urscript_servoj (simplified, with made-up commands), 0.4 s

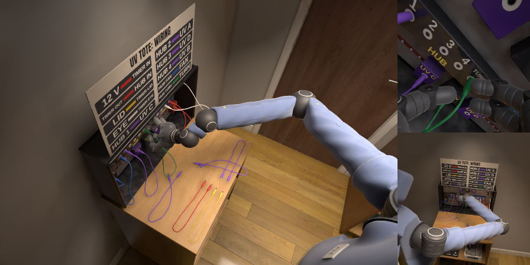R joints 70 35 -79 106 -41 -56 155, 940 -21 188, 81 18 -55, 55 -56 62, 18, tips 0 -22 159, 15 18 160, -15 20 160. Torso joints 782. Base. Camera 311 341 1132, 41 -45 -79, -68 -73 7
servoj([1.2225, 0.6101, -1.3864, 1.8527, -0.7079, -0.9801, 2.7027])
rq_move(224)
set_thumb([0.000, -0.022, 0.159])
set_index([0.015, 0.018, 0.160])
set_middle([-0.015, 0.020, 0.160])
set_torso([0.782])
set_base([0.000, 0.000, 0.0000])

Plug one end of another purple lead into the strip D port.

servoj([1.2203, 0.6690, -1.3421, 1.9799, -0.8299, -0.9702, 2.6654])
rq_move(222)
set_thumb([0.000, -0.022, 0.158])
set_index([0.015, 0.020, 0.160])
set_base([0.000, 0.000, -0.0003])
